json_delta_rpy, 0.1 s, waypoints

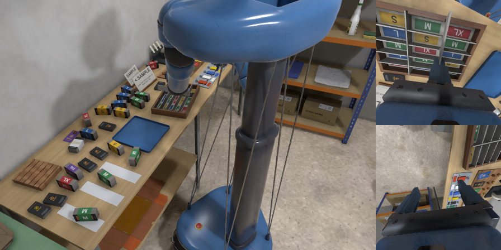R 396 -334 216, 30 -11 -95, 78 60 18, 94. L 558 -68 116, 0 0 -100, -58 82 0, 2. Base. Camera -656 744 1040, 62 -46 -63, -62 -79 -3

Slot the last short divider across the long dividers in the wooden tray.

{"right": {"position": {"x": -0.3, "y": 2.6, "z": 0.8}, "rotation": {"roll": -0.2, "pitch": 0.0, "yaw": 0.0}}, "left": {"position": {"x": 0.4, "y": 2.5, "z": 0.3}, "rotation": {"roll": -0.4, "pitch": 0.0, "yaw": 0.0}, "grip": 0.00}, "base": {"forward": -0.4, "left": -1.6, "turn_left": 0.3}}
